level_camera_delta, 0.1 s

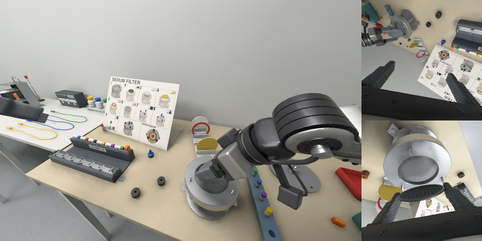R 84 260 210, -36 85 39, -73 1 -69, 89. L -262 106 190, 68 60 41, -71 41 58, 110. Base. Head 19 32. Camera 406, 0 52 85, 100 0 0

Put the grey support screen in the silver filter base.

R501516500503500504497 L500500500 B500500500
